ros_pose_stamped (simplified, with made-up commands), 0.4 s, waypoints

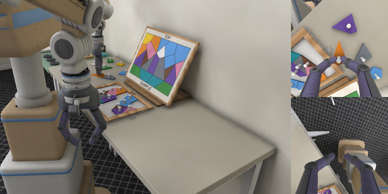R 237 -341 156, 0 0 -100, -100 0 0, 23, tips 0 -20 146, 0 20 146. L 208 340 70, 0 0 -100, 10 100 0, 6, tips 0 10 146, 0 -13 146. Base. Camera 343 -848 528, 7 89 -45, 100 -7 2
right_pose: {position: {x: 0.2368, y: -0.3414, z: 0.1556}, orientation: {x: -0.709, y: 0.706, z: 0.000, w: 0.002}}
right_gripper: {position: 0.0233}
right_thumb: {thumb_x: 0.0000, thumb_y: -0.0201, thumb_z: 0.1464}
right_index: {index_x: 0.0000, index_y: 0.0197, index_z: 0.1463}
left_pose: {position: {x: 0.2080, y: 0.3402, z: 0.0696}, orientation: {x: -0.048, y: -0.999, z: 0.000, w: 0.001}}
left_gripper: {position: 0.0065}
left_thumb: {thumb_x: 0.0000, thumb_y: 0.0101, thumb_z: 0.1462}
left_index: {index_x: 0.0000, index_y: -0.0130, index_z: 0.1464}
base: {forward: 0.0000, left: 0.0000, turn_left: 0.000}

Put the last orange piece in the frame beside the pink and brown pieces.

right_pose: {position: {x: 0.2361, y: -0.3410, z: 0.1559}, orientation: {x: -0.711, y: 0.703, z: 0.000, w: 0.002}}
right_thumb: {thumb_x: 0.0000, thumb_y: -0.0203, thumb_z: 0.1464}
right_index: {index_x: 0.0000, index_y: 0.0198, index_z: 0.1463}
left_pose: {position: {x: 0.2388, y: 0.2766, z: 0.0649}, orientation: {x: 0.069, y: -0.998, z: -0.002, w: 0.000}}
left_gripper: {position: 0.0000}
left_thumb: {thumb_x: 0.0000, thumb_y: 0.0076, thumb_z: 0.1448}
left_index: {index_x: 0.0000, index_y: -0.0078, index_z: 0.1446}
base: {forward: 0.0000, left: 0.0000, turn_left: -0.001}
